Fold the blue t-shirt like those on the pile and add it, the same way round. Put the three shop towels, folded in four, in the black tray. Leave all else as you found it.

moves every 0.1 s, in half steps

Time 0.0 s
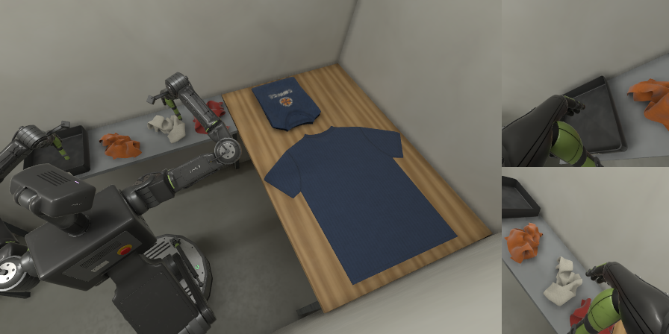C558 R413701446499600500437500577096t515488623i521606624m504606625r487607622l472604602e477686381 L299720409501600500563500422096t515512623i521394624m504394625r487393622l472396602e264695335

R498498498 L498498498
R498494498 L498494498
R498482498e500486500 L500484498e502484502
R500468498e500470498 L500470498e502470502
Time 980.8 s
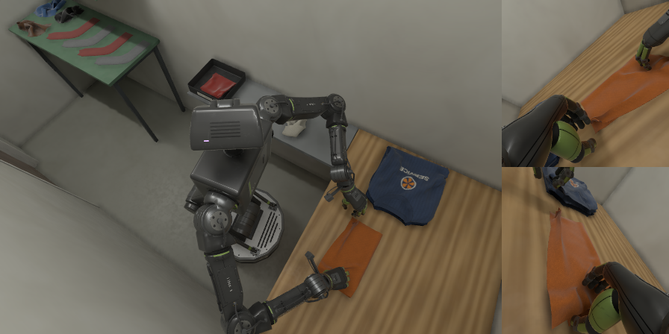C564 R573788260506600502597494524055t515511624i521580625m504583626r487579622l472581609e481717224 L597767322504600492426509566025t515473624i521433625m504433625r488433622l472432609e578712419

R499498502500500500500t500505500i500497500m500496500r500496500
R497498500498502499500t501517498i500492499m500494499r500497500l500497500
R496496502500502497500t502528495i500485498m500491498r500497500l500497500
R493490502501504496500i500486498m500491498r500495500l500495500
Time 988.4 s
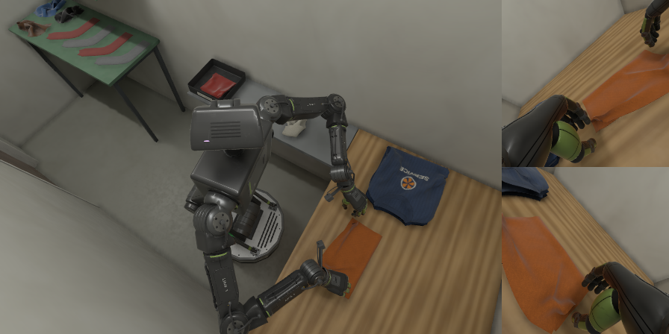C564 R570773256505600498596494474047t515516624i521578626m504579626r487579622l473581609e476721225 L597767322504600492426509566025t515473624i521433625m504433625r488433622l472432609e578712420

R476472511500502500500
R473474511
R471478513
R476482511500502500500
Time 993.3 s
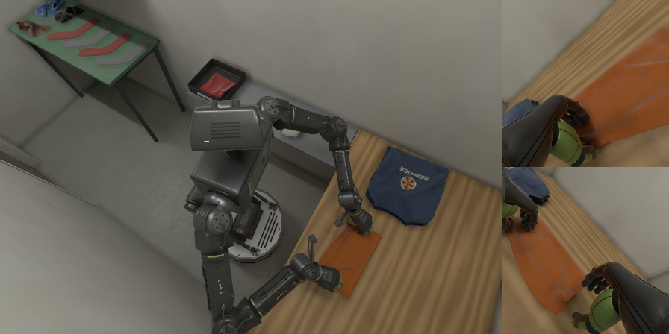C564 R562765259506600498596494472047t515516624i521578626m504579626r487579622l473581609e472719223 L606787307501600499421501562050t515485625i521420626m504421625r488421622l472416610e579721398

L496502505r500491499l501494499
L496502505i500498500r500495499
L496500505
L495500503
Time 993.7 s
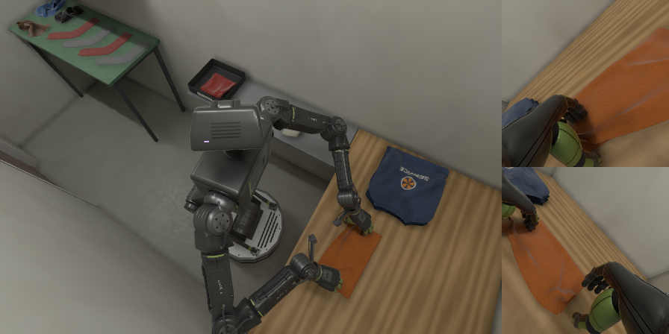C564 R562765259506600498596494472047t515516624i521578626m504579626r487579622l473581609e472719223 L605788308501600499421501562066t515494624i521413625m504413625r488412621l473411609e578721398

L495500503
L496502505
L496502505
L495502506
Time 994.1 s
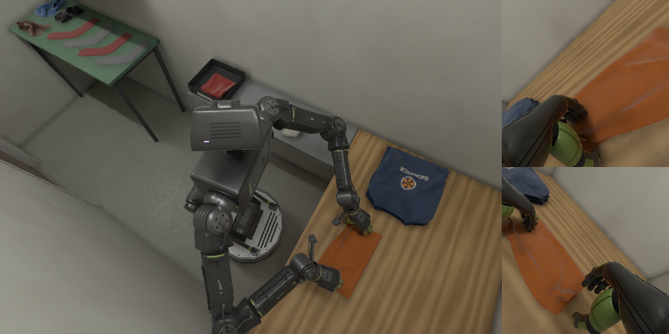C564 R562765259506600498596494472047t515516624i521578626m504579626r487579622l473581609e472719223 L605788308501600499421502562067t515494624i521413625m504412625r488412621l473410609e578722399

hold
L495502506
L495500506500500500500
L493502505t500501500
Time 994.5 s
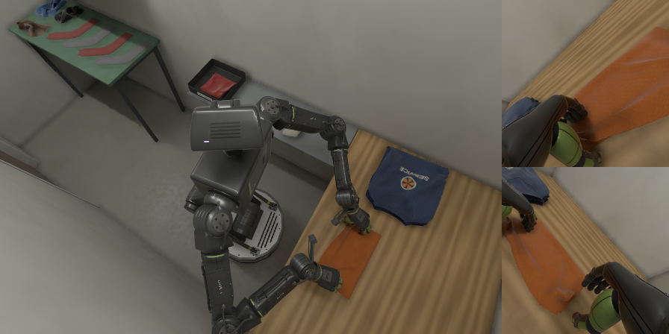C564 R562765259506600498596494472047t515516624i521578626m504579626r487579622l473581609e472719223 L604788308502600499421502562066t515493624i521413625m504412625r488412621l473410609e578722400

L493502505m499501500
hold
hold
hold
L497492503t501502500m500502501
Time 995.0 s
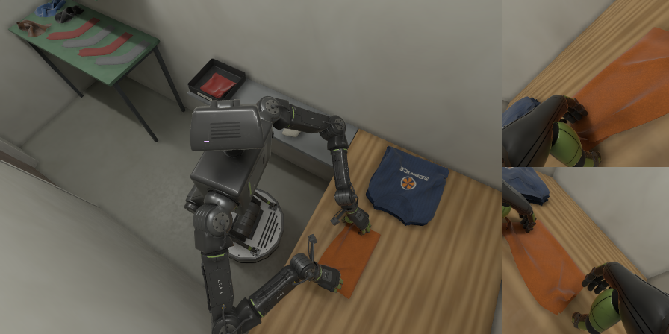C564 R562765259506600498596494472047t515516624i521578626m504579626r487579622l473581609e472719223 L604788309502600499421502562066t515493624i521413625m503412625r488412621l473410609e578722400

L499486504
L500478503t500501500m501501500
L499474502t500499500m501499499
L499470502502504501500t500499500
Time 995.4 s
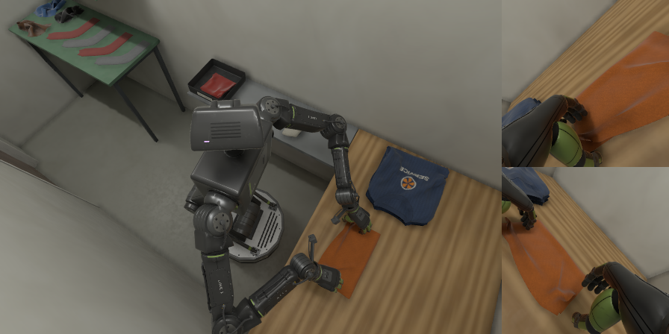C564 R562765259506600498596494472047t515516624i521578626m504579626r487579622l473581609e472719223 L603785309501600499421502562066t515494624i521413625m504414626r488412621l473410609e579720401

L499468502502510501500m500499500
L496468502500518500500
L493470502500524500500
L490470502502524501500
